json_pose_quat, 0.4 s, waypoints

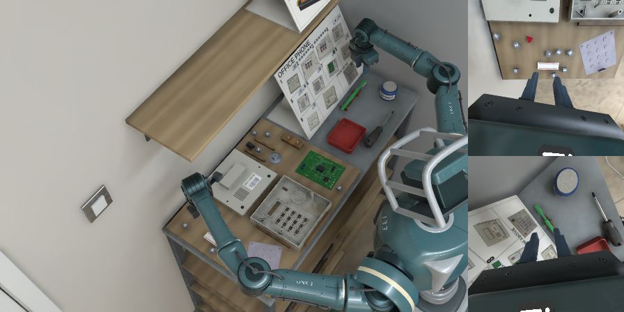R 504 -565 149, 0 -14 -99, -92 40 -6, 30. L 594 244 159, -3 -8 -100, -97 24 1, 30. Base. Camera -26 770 1639, 38 -42 -82, -81 -59 -8
{"right": {"position": [0.504, -0.565, 0.149], "rotation": [0.037, 0.546, -0.835, 0.058], "gripper": 0.030}, "left": {"position": [0.594, 0.244, 0.159], "rotation": [0.034, 0.615, -0.787, 0.023], "gripper": 0.030}, "base": [0.000, 0.000, 0.000]}

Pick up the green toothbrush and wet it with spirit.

{"right": {"position": [0.510, -0.609, 0.077], "rotation": [0.073, 0.689, -0.717, 0.077]}}
